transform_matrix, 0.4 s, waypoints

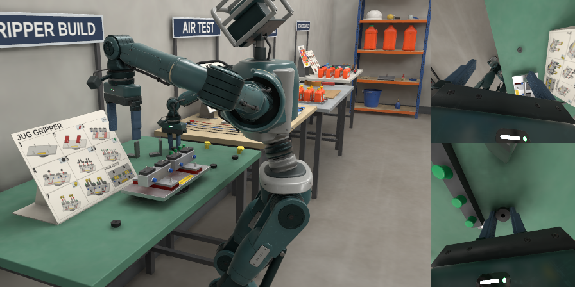R 409 -498 15, 0 2 -100, 93 -35 -1, 29. L 381 383 316, 0 0 -100, 71 -71 0, 110. Base. Camera 65 1425 578, 7 -96 -27, -100 -8 0
right matrix: 0.355 0.935 -0.003 0.409 0.935 -0.355 0.016 -0.498 0.014 -0.009 -1.000 0.015; gripper: 0.029
left matrix: 0.707 0.707 0.001 0.381 0.707 -0.707 -0.003 0.383 -0.001 0.003 -1.000 0.316; gripper: 0.110
base: 0.000 0.000 0.000

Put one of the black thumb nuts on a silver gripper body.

right matrix: 0.347 0.938 -0.003 0.408 0.938 -0.347 0.016 -0.496 0.014 -0.009 -1.000 0.033; gripper: 0.000
